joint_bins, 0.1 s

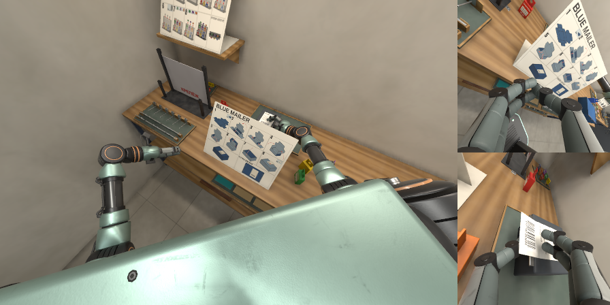R joints 9 28 65 85 -32 -23, 637 -397 94, 84 28 -47, 54 -56 63, 23, tips 0 -19 145, 12 20 147, -12 20 147. L joints 9 10 98 61 -84 79, 523 112 192, 27 -77 -58, -40 -64 66, 0, tips 0 5 145, 12 -3 146, -12 -3 146. Torso joints 824. Base. Camera 119 -18 770, 50 -13 -86, -26 -97 0

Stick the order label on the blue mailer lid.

127 128 130 126 128 130 28 128 130 128 128 126 128 128 126 128 128 128 128 128 128 128 0 128 128 128 128 128 128 128 128 128 128 128 128 128
